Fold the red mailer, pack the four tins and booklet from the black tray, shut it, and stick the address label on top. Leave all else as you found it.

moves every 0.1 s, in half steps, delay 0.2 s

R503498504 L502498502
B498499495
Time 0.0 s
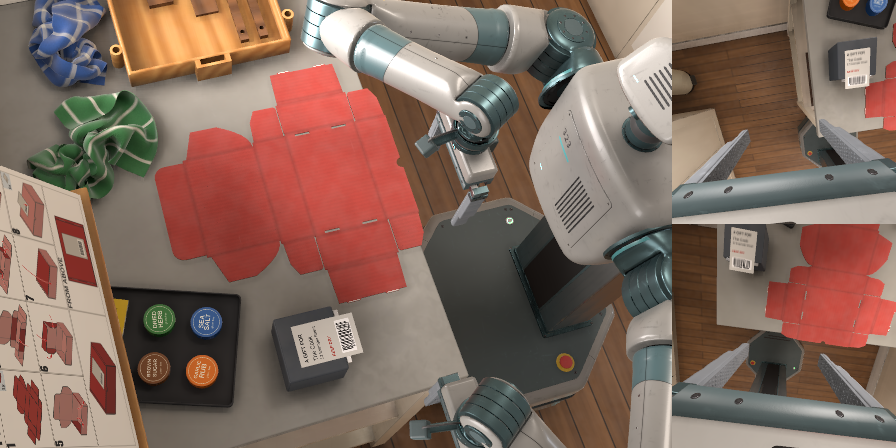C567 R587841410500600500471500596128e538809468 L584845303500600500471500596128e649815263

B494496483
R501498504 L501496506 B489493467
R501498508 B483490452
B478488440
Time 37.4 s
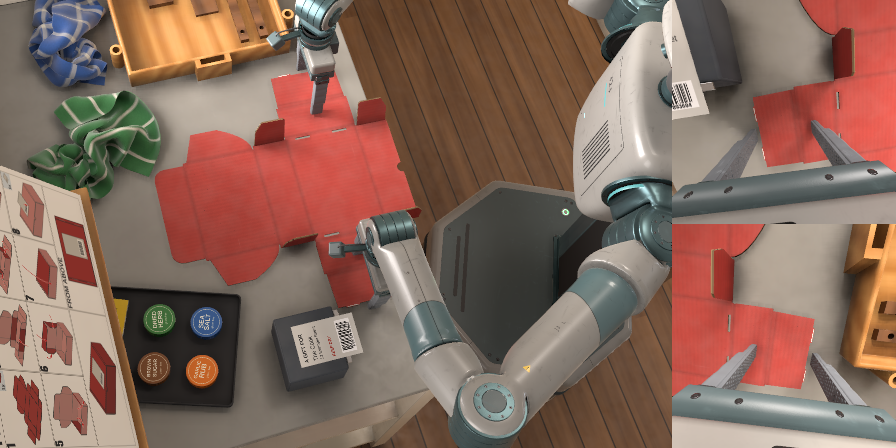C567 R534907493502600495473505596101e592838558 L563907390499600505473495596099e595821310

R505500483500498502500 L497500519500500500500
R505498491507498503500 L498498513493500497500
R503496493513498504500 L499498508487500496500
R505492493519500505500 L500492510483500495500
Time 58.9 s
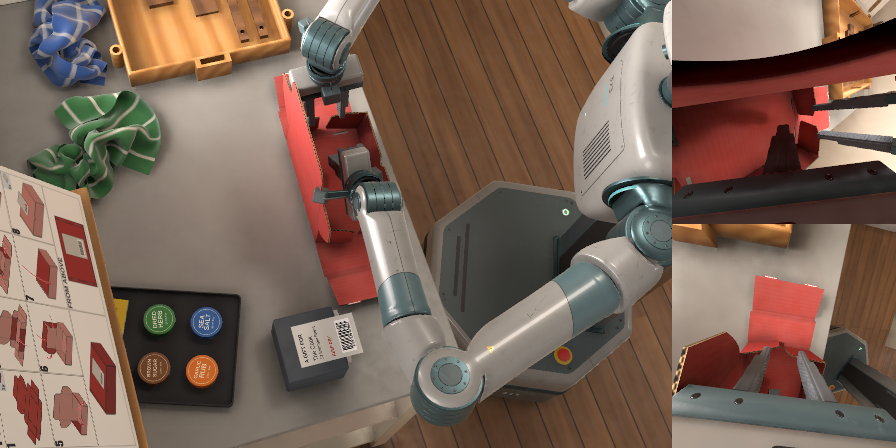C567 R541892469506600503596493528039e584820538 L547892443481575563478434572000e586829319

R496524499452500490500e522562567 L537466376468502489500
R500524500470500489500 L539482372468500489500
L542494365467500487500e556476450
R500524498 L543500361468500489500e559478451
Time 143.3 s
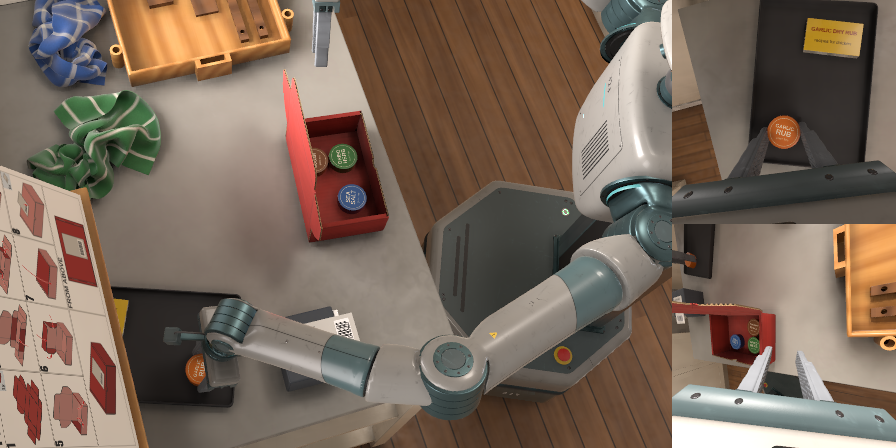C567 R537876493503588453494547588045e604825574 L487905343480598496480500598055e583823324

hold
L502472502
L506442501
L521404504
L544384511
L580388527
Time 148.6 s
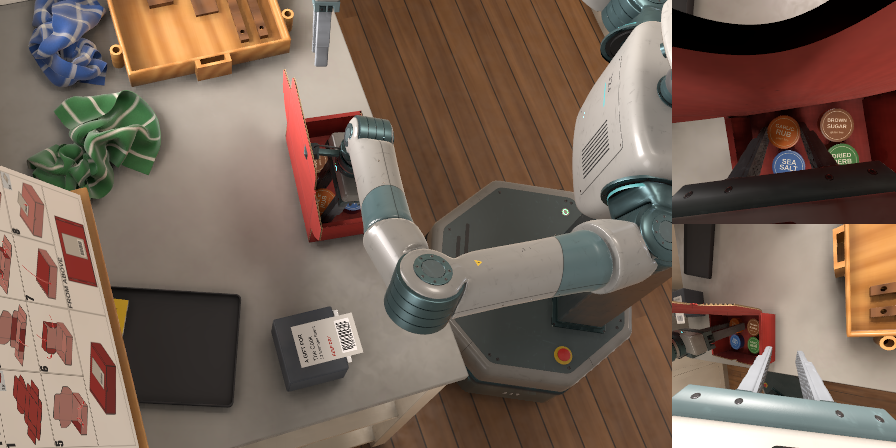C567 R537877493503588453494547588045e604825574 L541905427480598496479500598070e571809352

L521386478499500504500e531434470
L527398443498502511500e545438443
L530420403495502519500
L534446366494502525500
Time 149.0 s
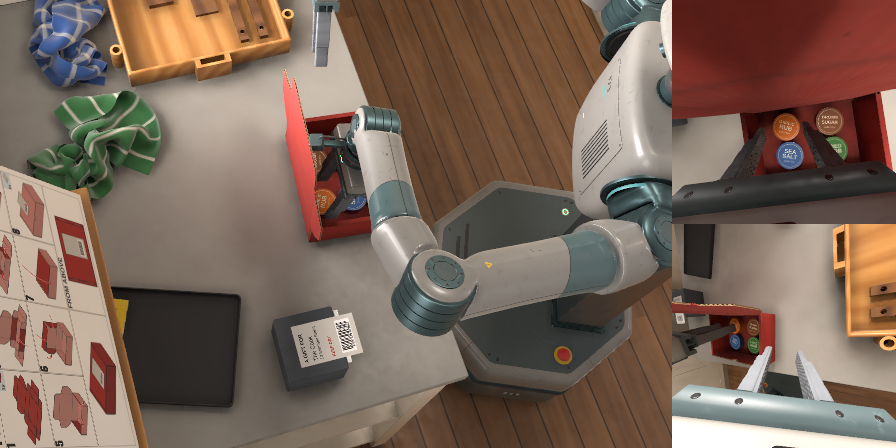C567 R537876493503588453494547588045e604825574 L543891425478597496479500598068e576799347

L534462344493502530503
L522472336493504528500e596510351
L502476337494506525500e605524354
L469478345495508519500e603536368
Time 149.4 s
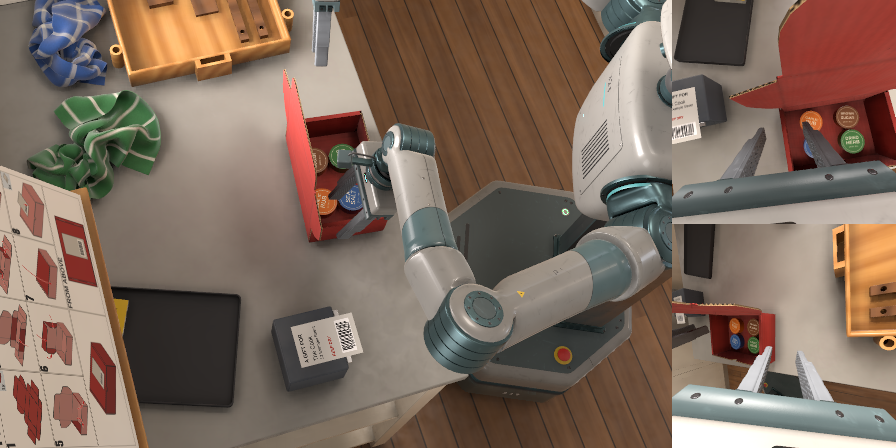C567 R537876493503588453494547588045e604825574 L548882405465593493480499598071e589797325

L439482356496510513500e592546389
L405490376497512509500e568546421
L379494397497512509503e537538455
L355500426498510514500e504528487
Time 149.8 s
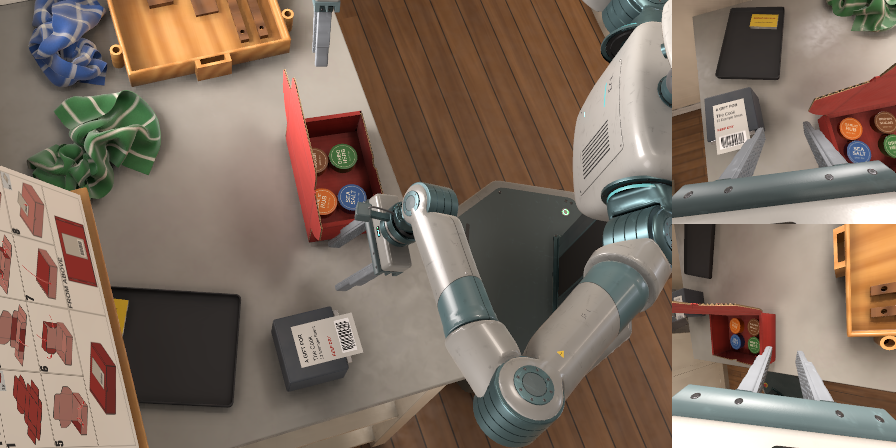C567 R537876493503588453494547588045e604825574 L542878380455589494486499599071e605803305

L339502451497510519509
L328504469498510523500
L322506478498510525509
L318506481498510525500e438522549
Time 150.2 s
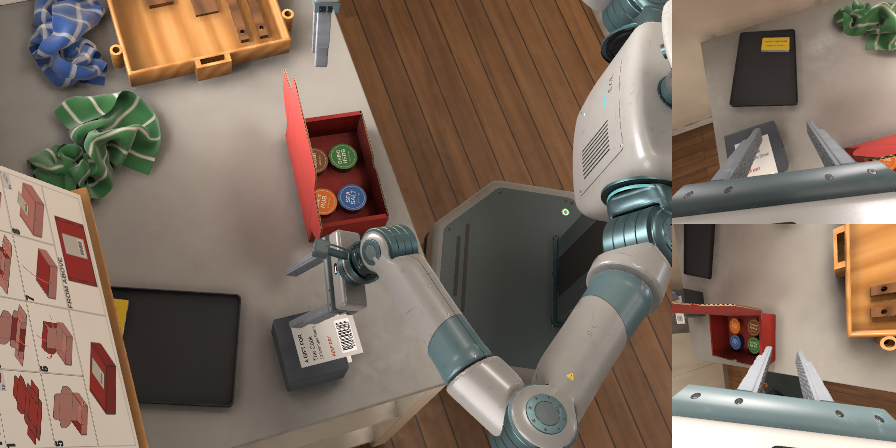C567 R537876493503588453494547588045e604825574 L516879368447585497493499600083e604807305

L319506485499510527510e435520556
L321506484499512527500
L323508488498510525509
L334520490499508520500
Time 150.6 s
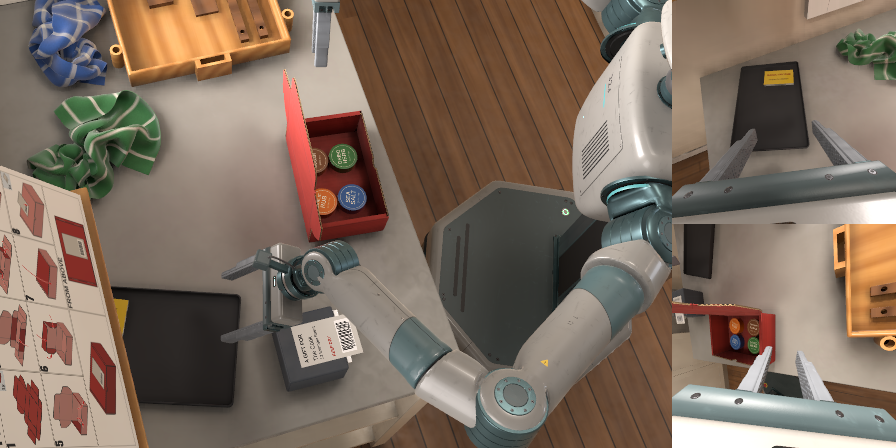C567 R537876493503588453494547588045e604825574 L490880364438579499497499600101e595811313

L345536496499506516505
L360554500500504512500
L379564505
L418550506
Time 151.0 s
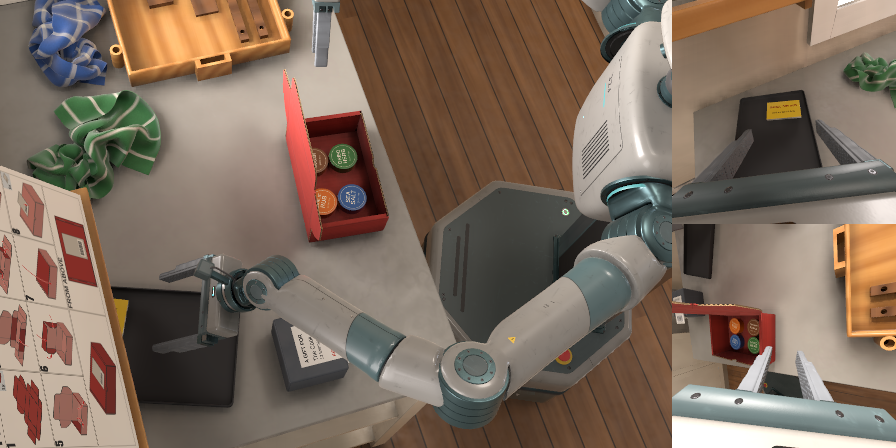C567 R537876493503588453494547588045e604825574 L464885362431573502502500600115e583818325

L457530508
hold
hold
hold
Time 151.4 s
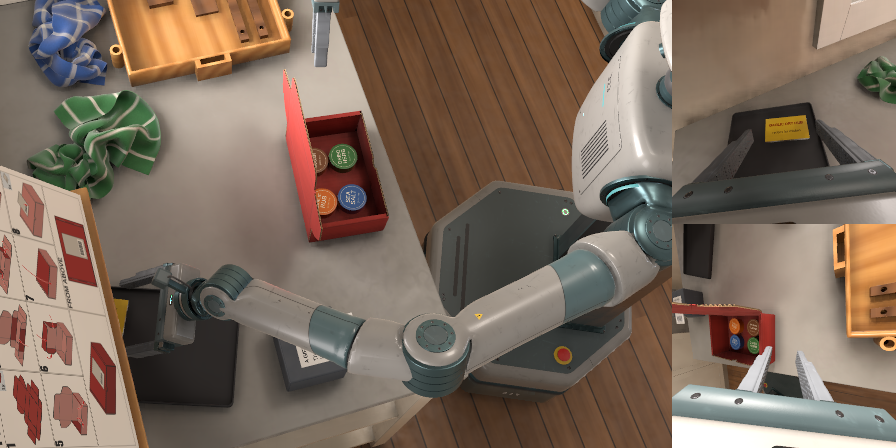C567 R537877493503588453494547588045e604824574 L450893362430571502503500600115e577825333

hold
hold
hold
hold
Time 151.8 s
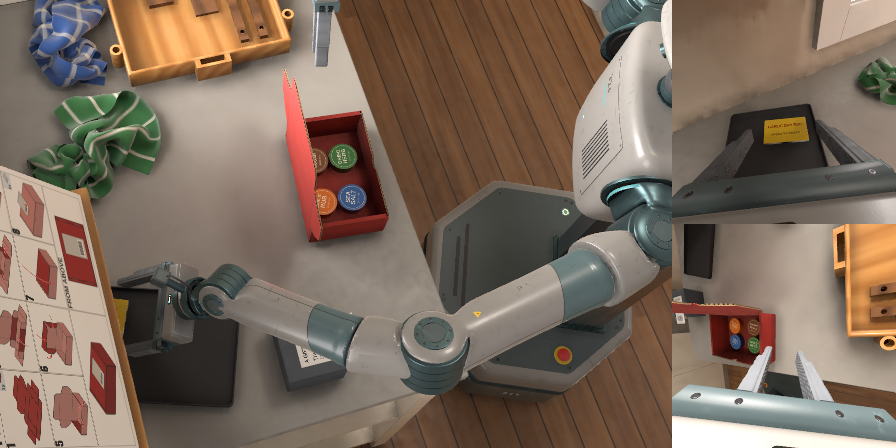C567 R537876493503588453494547588045e604825574 L450893362429571502503500600115e577825334

hold
L505496503
hold
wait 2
L492512499500504500500
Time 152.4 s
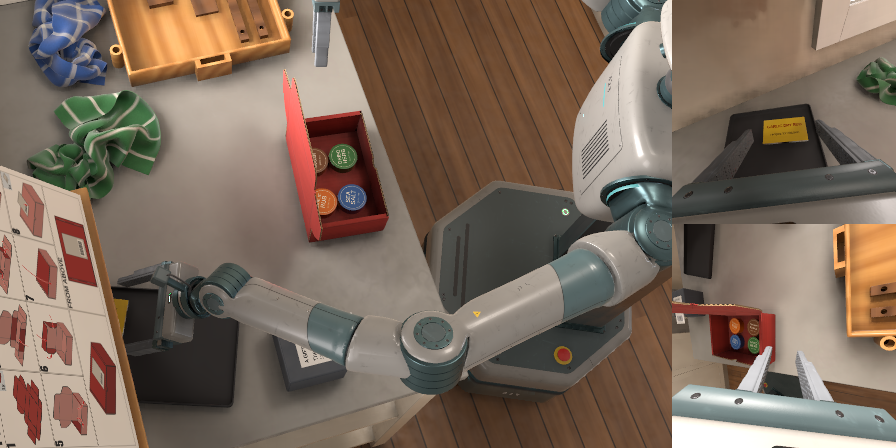C567 R537876493503588453494547588045e604825574 L450893363429571502503500600115e577825334

L481528497500508502500
L473542497498508500500
L469546499500508502500
L470544503
L474542502500502502500
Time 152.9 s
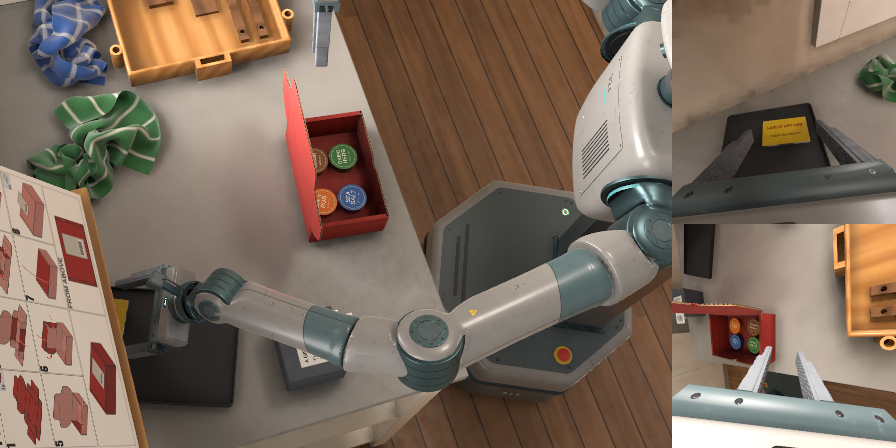C567 R537876493503588453494547588045e604825574 L447897362430571504506500600115e574830337

L482530501
hold
hold
L504498501500500500471
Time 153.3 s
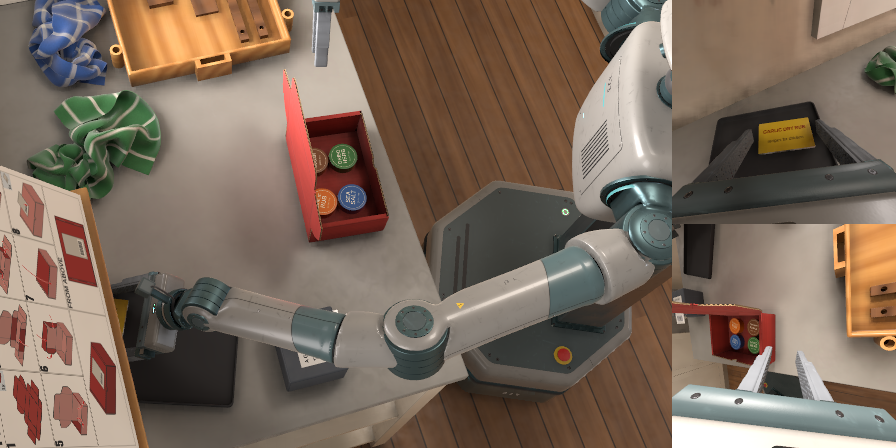C567 R537877493503588453494547588045e604824574 L442904362429571506508500600115e572836343

hold
hold
hold
hold
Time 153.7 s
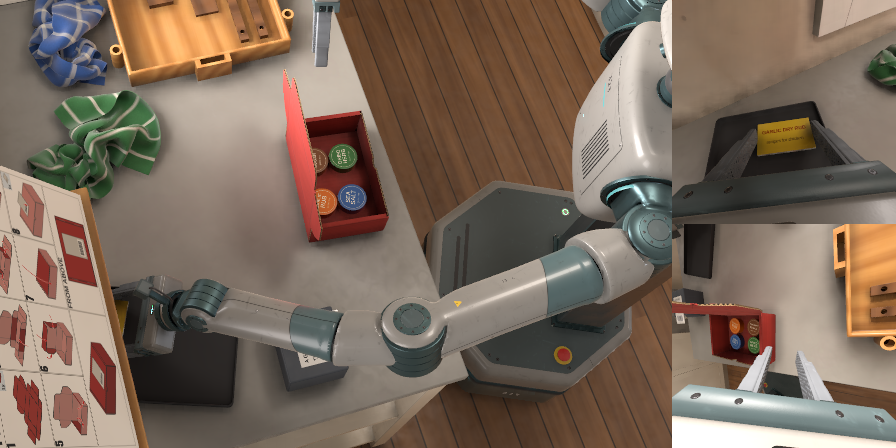C567 R537876493503588453494547588045e604824574 L442904362429571506508500600099e572837343

hold
L502470502
L508444501
L536416498
L574406495e540414424
L610404493
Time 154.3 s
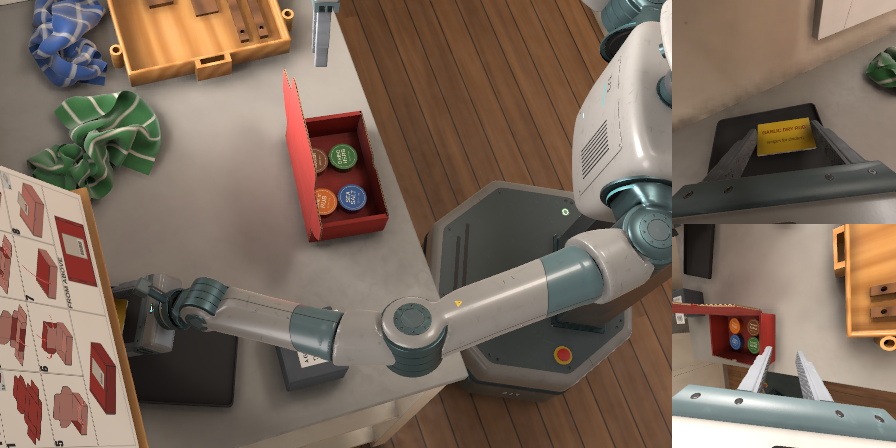C567 R537877493503588453494547588045e604825574 L442900362429571506508500600099e573832340

L639412492500500498500
L658430499501496492500
L670450507500494486500
L677468516501490480500
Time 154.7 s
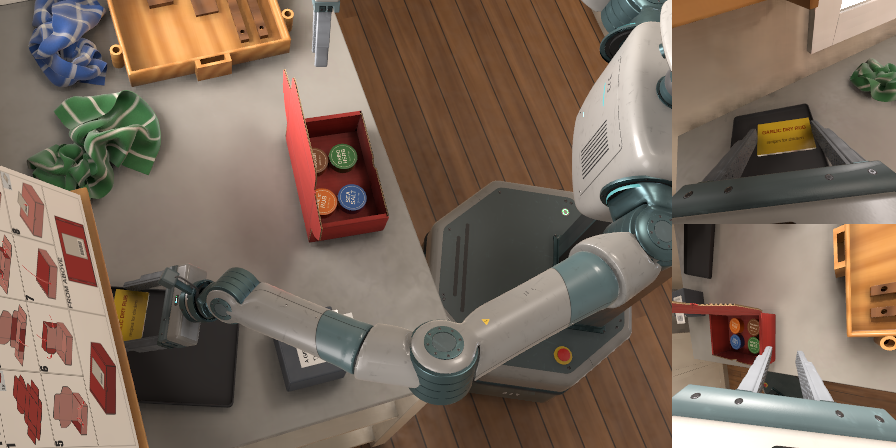C567 R537876493503588453494547588045e604825575 L459885361429570505507500600099e585817322

L682482519500490478500e568460437
L685488523500488476500
L687490524500488476500
L687490524500488474500
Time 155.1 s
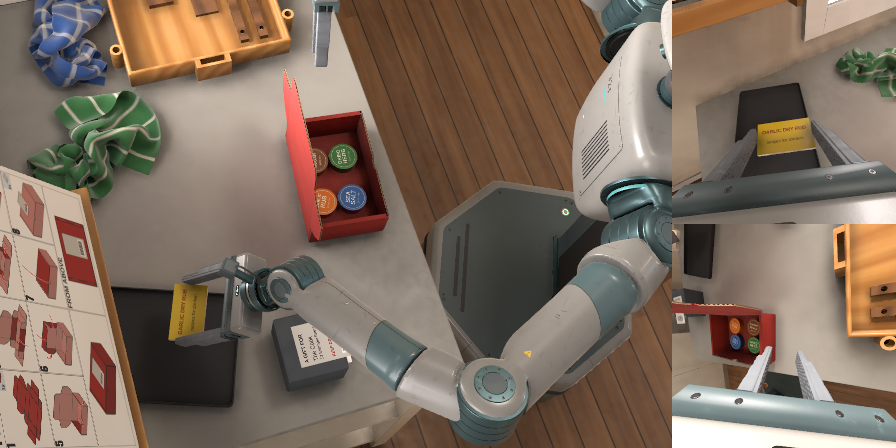C567 R537876493503588453494547588045e604825574 L486880364435576502502500600099e598810310

L687490524500488474500
L682492531500486476500e537478477
L676494543500486478500e521476492
L660498566501486482500e496466515
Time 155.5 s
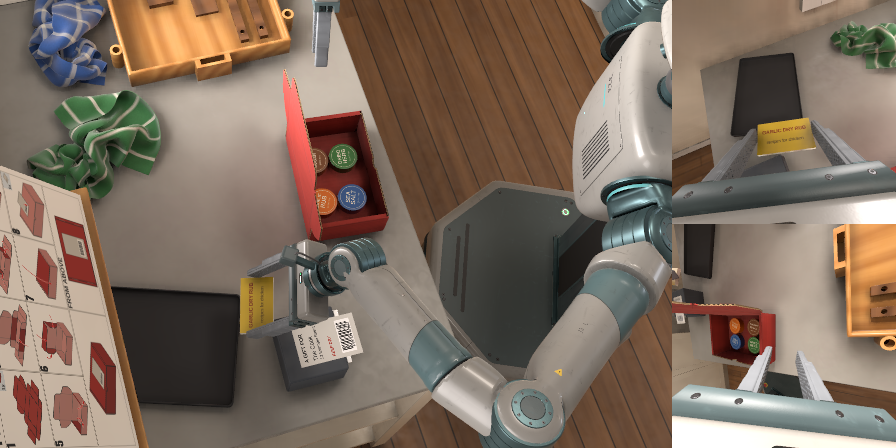C567 R537876493503588453494547588045e604825574 L516878367445584498496499600099e607808303

L643500589500484486500e465460543
L615504614499486494500e432454577
L589508629498486500500e409450607
L556512638497490509500e393456634
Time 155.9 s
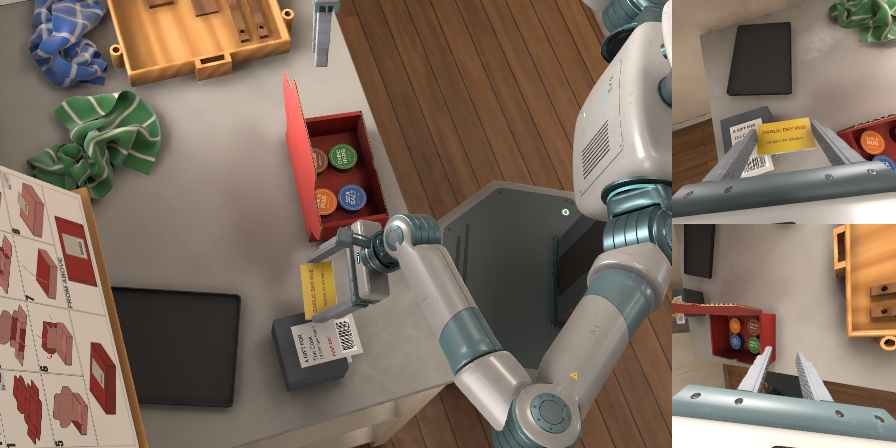C567 R537876493503588453494547588045e604825574 L543878380453588493486500599099e604802307

L529512643496492515500e387464656
L505512645498496521500e391476669
L493512645498498523500e401486678
L486512644496498525500
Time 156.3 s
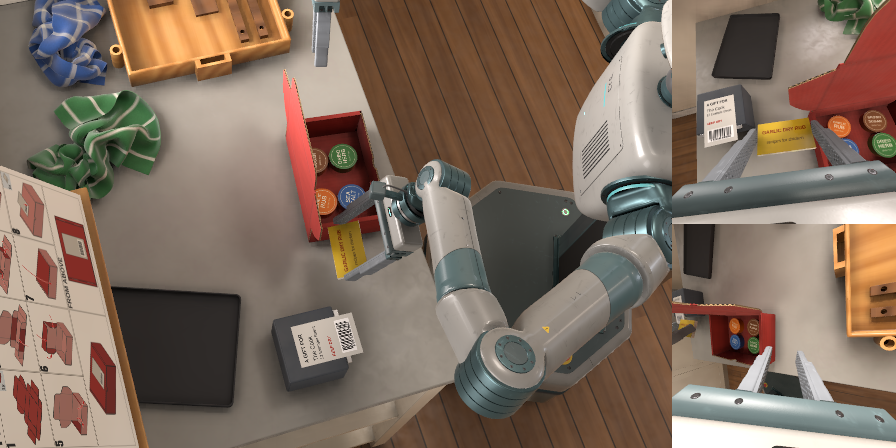C567 R537877493503588453494547588045e604825574 L549880400449585489481501598099e587795330

L484510643496498525500
L484510643497500527500
L485508639496500525500
L491506601497500519500
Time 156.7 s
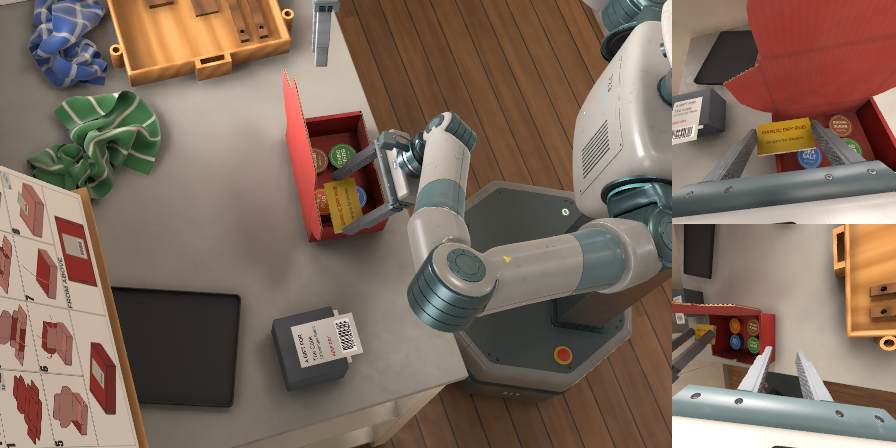C567 R537877493503588453494547588045e604824574 L547882423438578486479501598099e574794360

L496502558
L499500520501500506500
hold
hold
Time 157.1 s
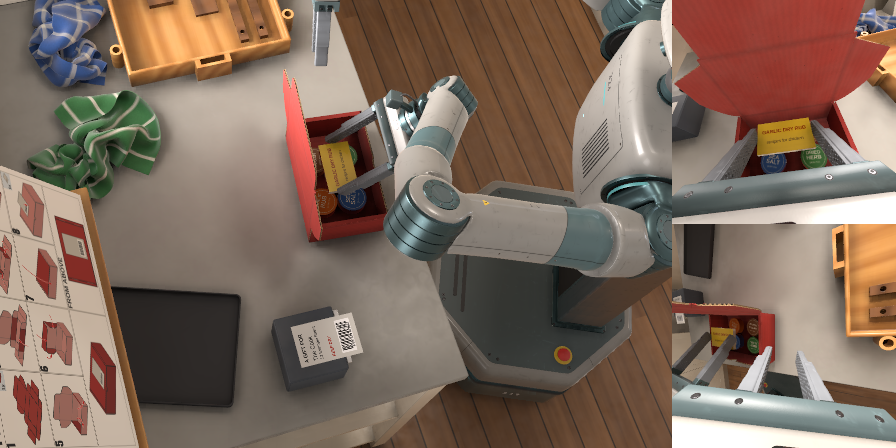C567 R537877493503588453494547588045e604824574 L545883439431571484478501598099e570796377

hold
L500530502e494518513
L499560504
L499578506
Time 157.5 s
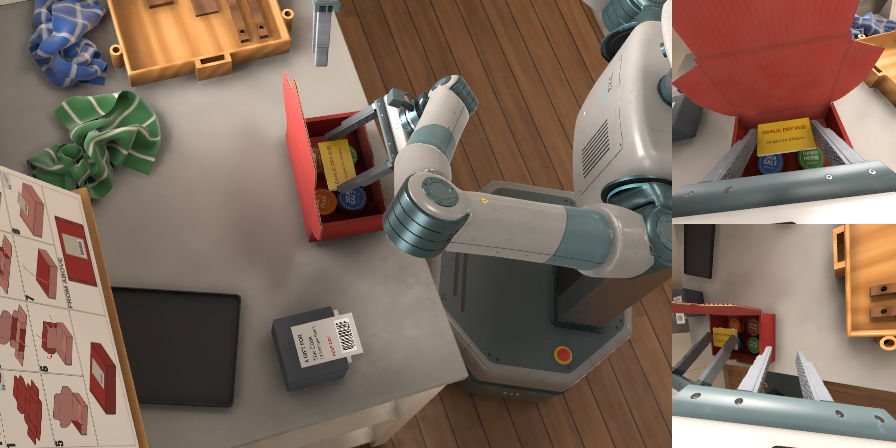C567 R537876493503588453494547588045e604824574 L545883439431571485479500598099e570797378

L499574504
L500558502
L502540500
L502522500
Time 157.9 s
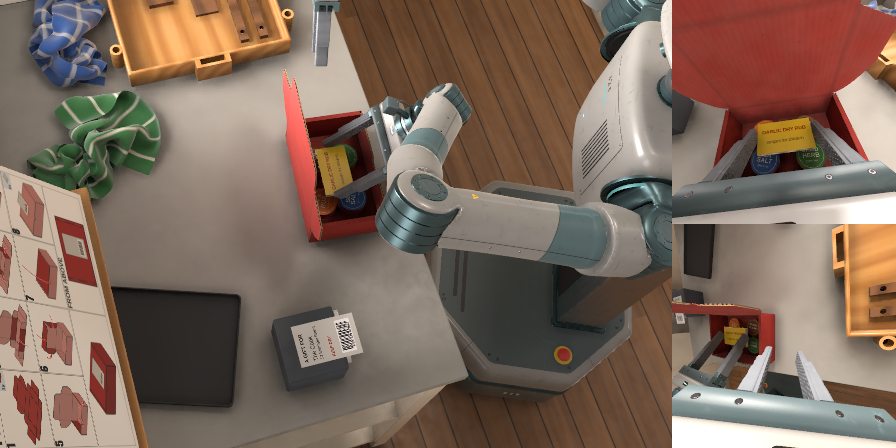C567 R537877493503588453494547588045e604825574 L544895440431571485478500598099e567805382

L502510500
hold
hold
hold
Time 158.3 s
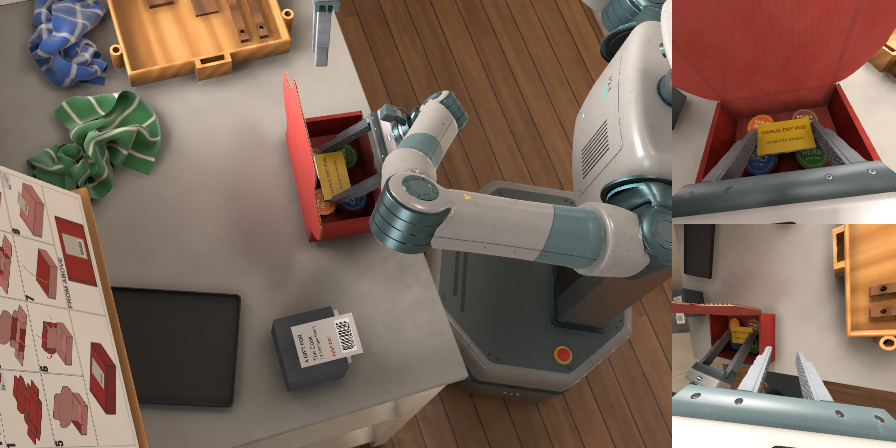C567 R537876493503588453494547588045e604825574 L544899440431571485479500598099e566808382

hold
hold
L501498496
L501498494
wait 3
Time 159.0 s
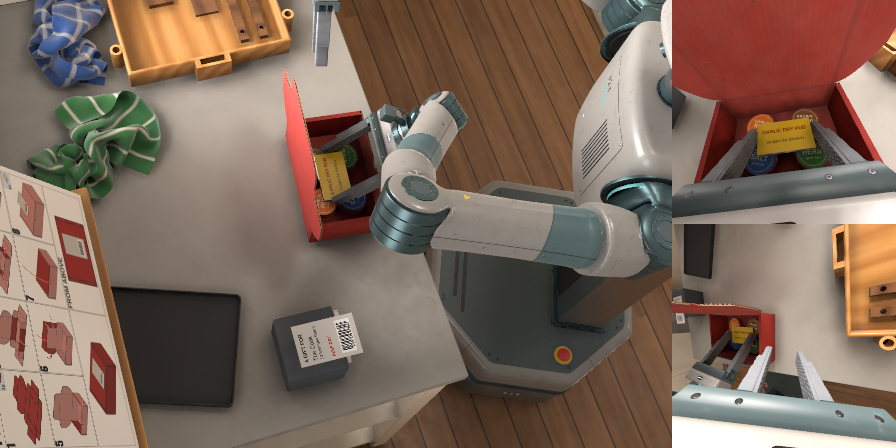C567 R537877493503588453494547588045e604825574 L544899440431571485479500598099e566808382

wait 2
L502492498500500500514
L502466498500500500507
L503434495500500500509
L505410483504500497500
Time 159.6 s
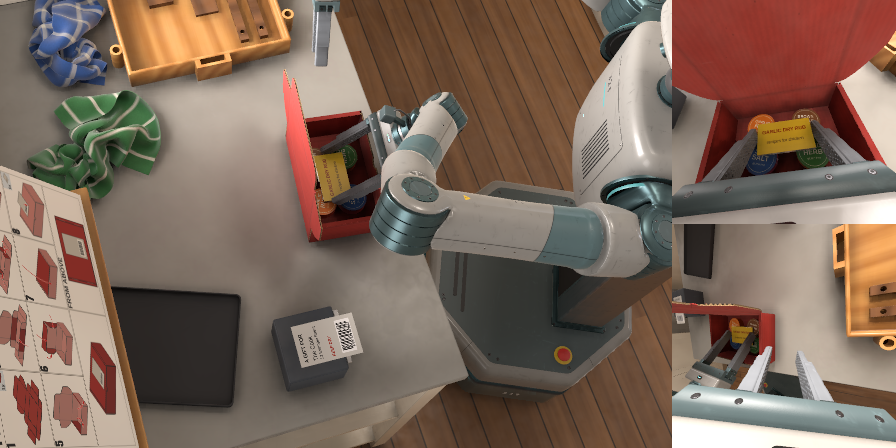C567 R537877493503588453494547588045e604825574 L544899440431571485479500598109e567807382

L510406466509500492500
L518430442519500482500
L527456420528502475489
L530478405535502470500e558504295
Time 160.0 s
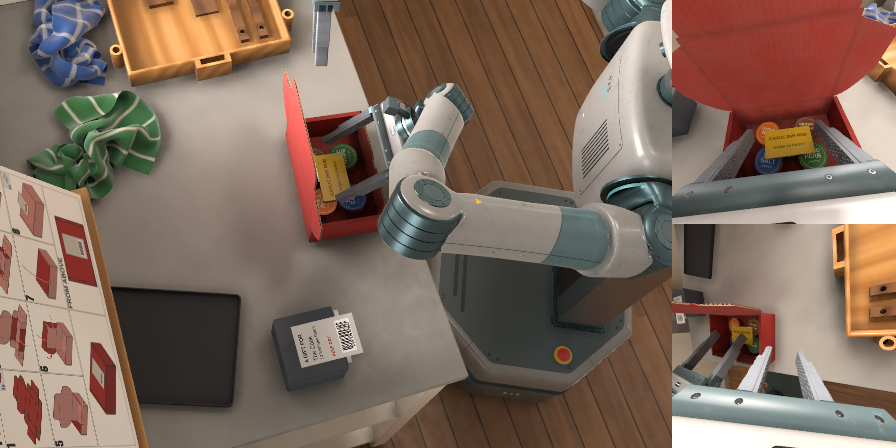C567 R537877493503588453494547588045e604825574 L545886437432573487479498598112e571797370

L532484401537502467489
L534486401537502467500
L536486402537502467489
L536486402539500467500
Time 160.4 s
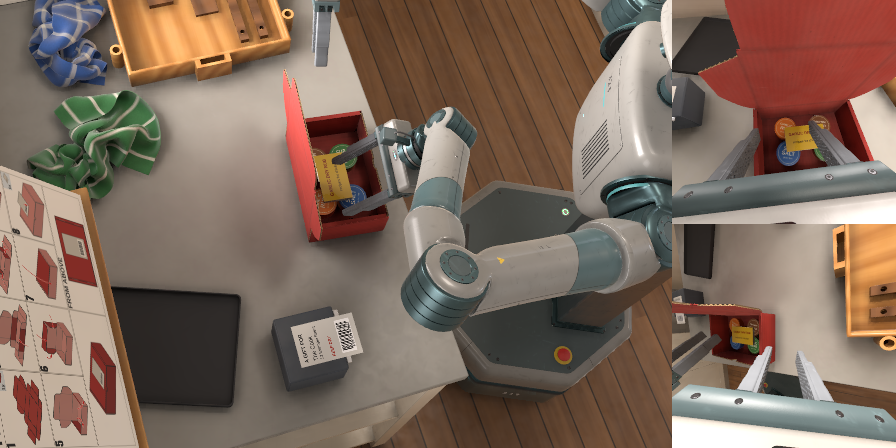C567 R537876493503588453494547588045e604825574 L549882422446584502478484596090e581798337

L536484402539500467489
L534482403539500467500
L534482403537502467489e634562369
L534482405537502467500e629562390
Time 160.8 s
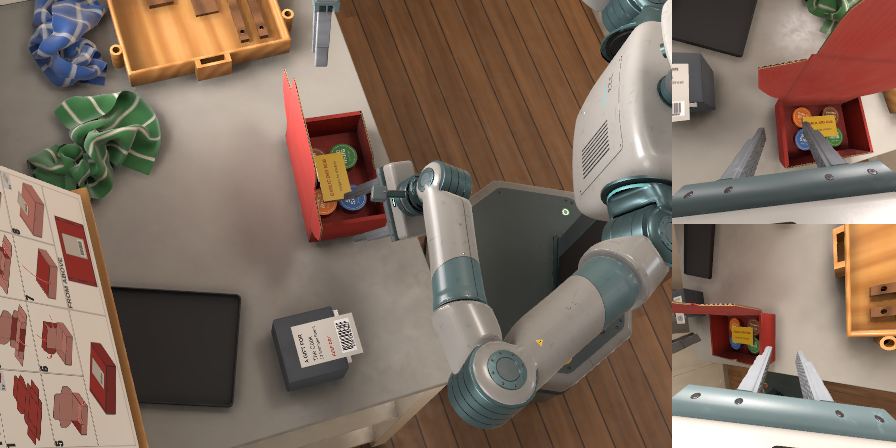C567 R537876493503588453494547588045e604825574 L555880407462590521474468591068e601808308

L533480409535502468500e617558413
L525484435526502477500
hold
L506496489505500495500
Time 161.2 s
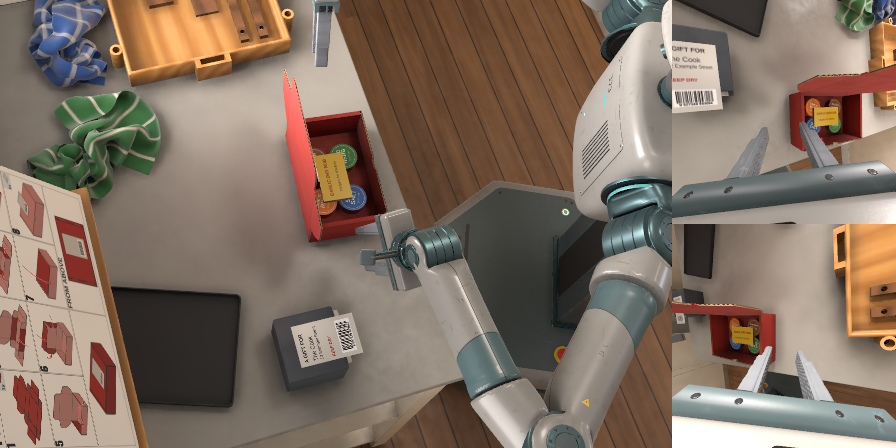C567 R537876493503588453494547588045e604825574 L560877391478589539468456584057e621817291

L502498502502500498487
L502498502
hold
hold
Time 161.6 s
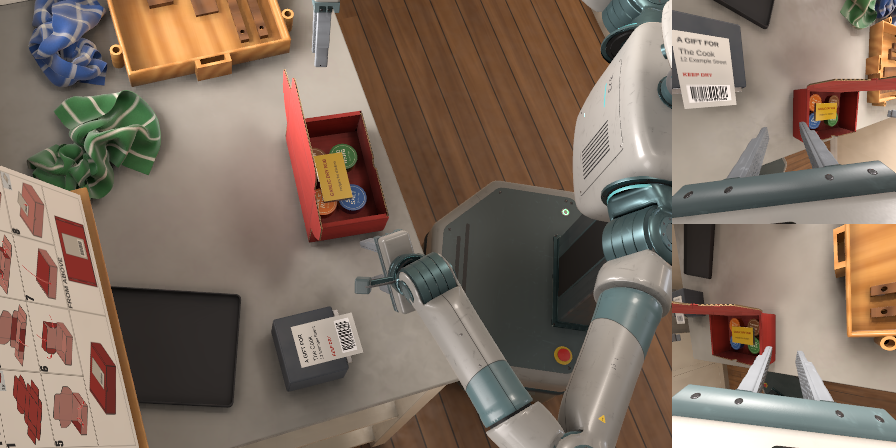C567 R537877493503588453494547588045e604825574 L561876388482588544467453582044e623819290

hold
hold
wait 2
L500498502
L501498504
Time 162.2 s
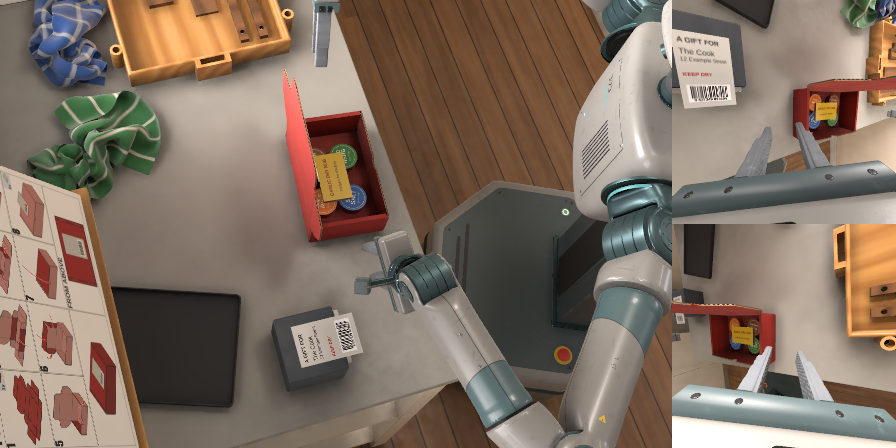C567 R537876493503588453494547588045e604825574 L561876388482588544467453582044e623819290

hold
L503498504
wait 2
R502498502
R503498504500502500500 L498498502 B500499502
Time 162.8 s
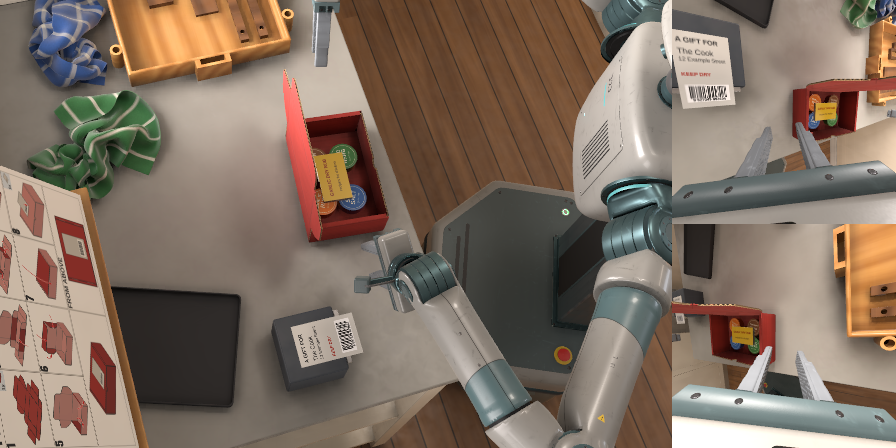C567 R537876493503588453494547588045e604825574 L561876389482588544467453582044e623819290

R503498506 L494498503498502500500 B499497504
R503498508500504500500 L491498506 B498495507
R504498511500504500500 L489496508500504500500 B498493509
R504498513500506500500 L485496509500506500500 B498492511
R505498515500506500500 L481498509500506500500 B497490513
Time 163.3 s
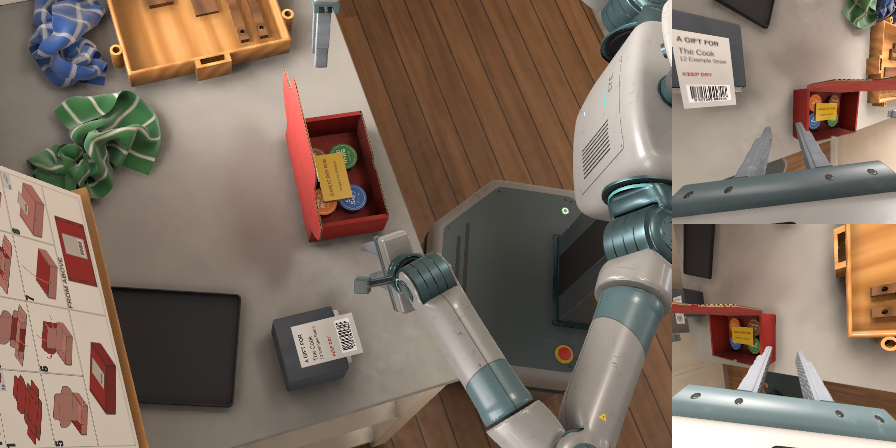C567 R537876492503588453494547588045e603825575 L561876388482588543466453582044e625818291

R505500515500508500500 L477500510500508500500 B497489515
R505498517500508500500 L476498512500508500500 B497488517
R506498521500510500500 L472498513500510502500 B496487518
R504498522500510500500 L468498514500510500500 B496486519
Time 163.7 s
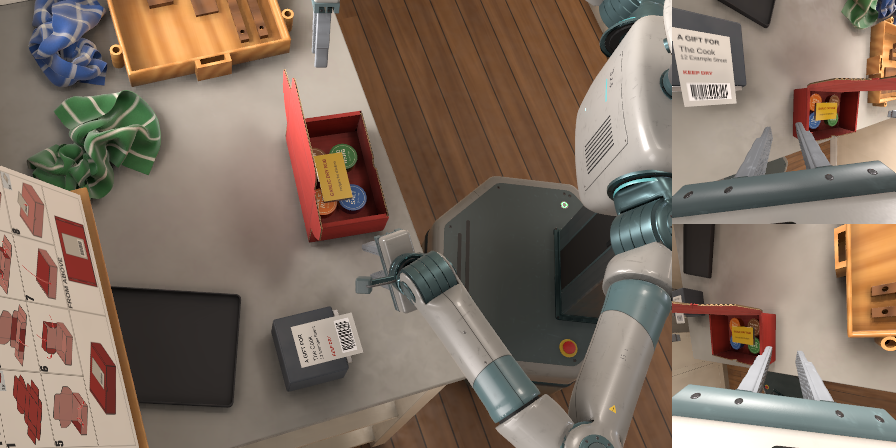C567 R537876492504588453494547588045e601825578 L562876388482588543466453582044e629817295

R506498523500510500500 L466498516500510500500 B496485520
R506498523500512500500 L464496516500510500500 B496484521
R504500526500512500500 L462498517500512502500e459490523 B495484522
R506498525500512500500 L462496517500512502500e459490523 B495484523
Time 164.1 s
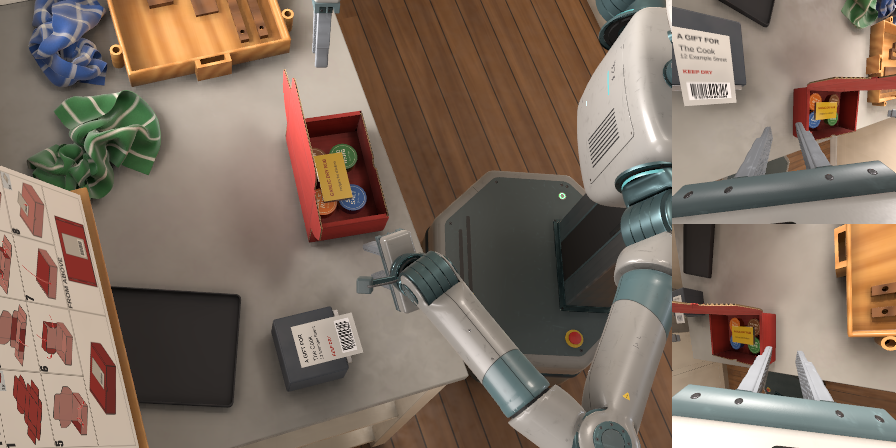C567 R537876492504588453494547588045e598825581 L562876388482588543466453582044e635816300

R506496525500512500500 L462498517500512502500e456488526 B495483523
R506496525500512500500 L462498515500512500500 B496483523
R504498526500512500500 L462498517498512500500 B496484522
R504500526500510500500 L462498517500510500500 B496484522
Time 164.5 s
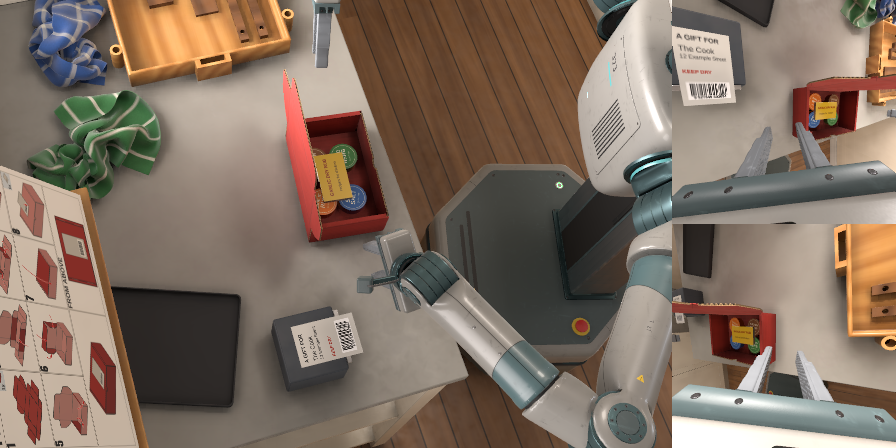C567 R537876492504588453494547588045e594824585 L562876388482588544466453581044e640815306

R506498523500510500500 L466498514500510500500 B495485521
R508496523500510502500 L468498514500510502500 B496486520
R508496521500510500500 L470498513500510502500 B496487518
R503498520500510500500 L469500511500510502500 B496487517
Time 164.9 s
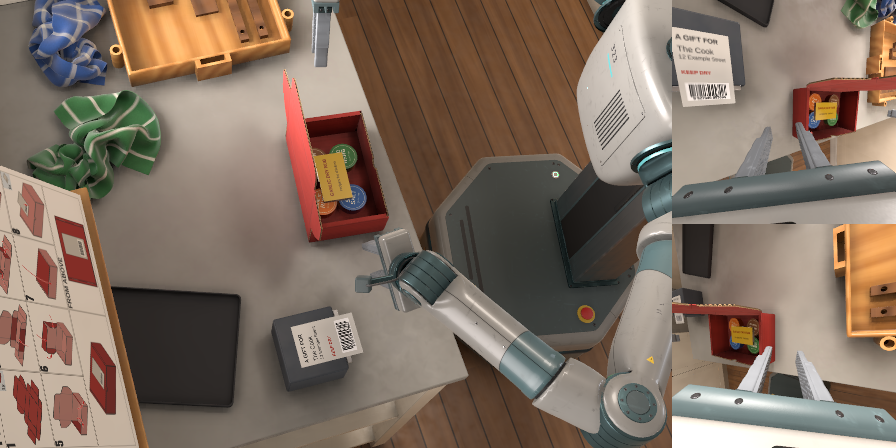C567 R537877493504588453494547588045e591824588 L562876389482588543466453582044e645814312

R503500518500508500500 L471498511500508500500 B496488516
R505498515500508500500 L477496510500508500500 B497490514
R504498513 L479498510 B498491512
R504498510500506500500 L483500507500504500500 B498493510
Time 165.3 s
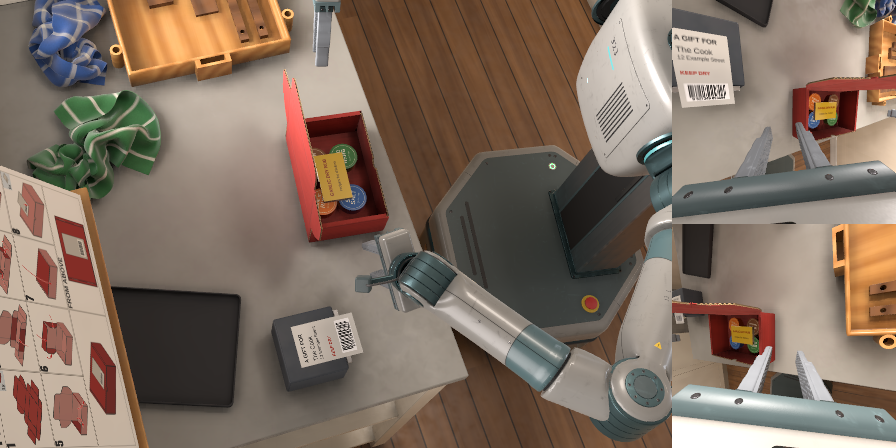C567 R537876493503588453494547588045e588825591 L561876389482588544467453582044e648814317

R503498508 L487500504498504500500 B499495508
R503498508500504500500 L493498505 B499496505
hold
L498498502
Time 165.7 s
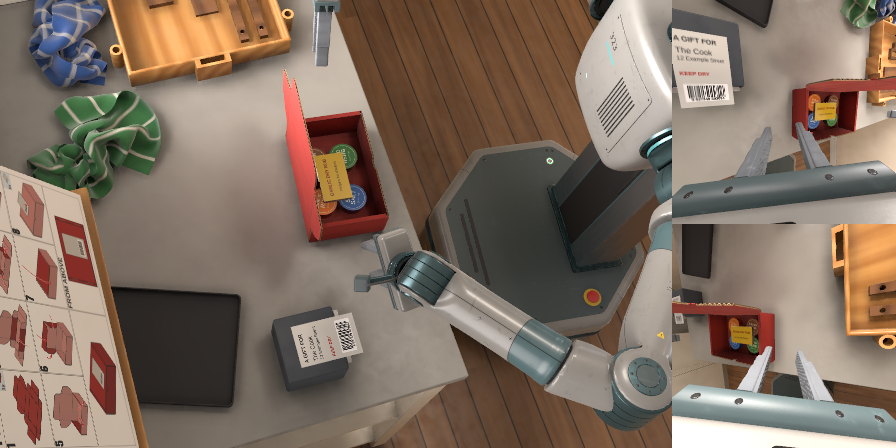C567 R537876493503588453494547588045e587825592 L561876389482588543467453582044e648814320

hold
hold
hold
hold
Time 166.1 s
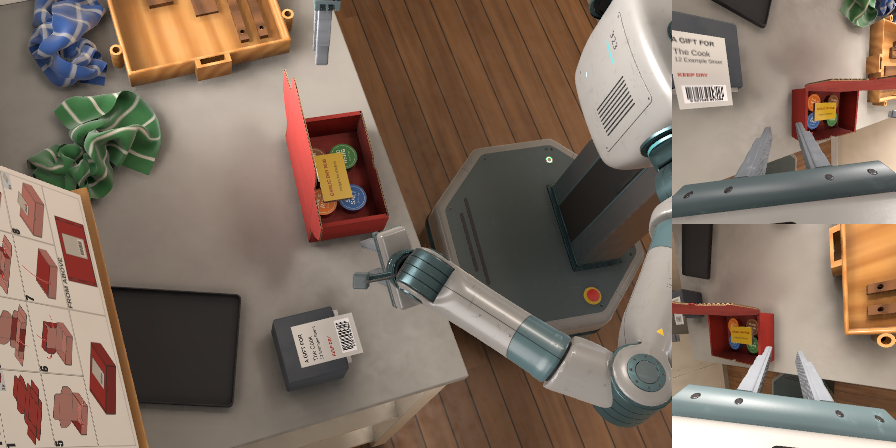C567 R537876494503588453495547588045e587825593 L560876389482589543467454582044e648814321

R494478491497522480500 L489490496500476488500
R485456482493546459497 L476480490502452477500
R477438472490564443500 L463472486502432467500
R474434470489570437500 L459472487502426463496e456458538
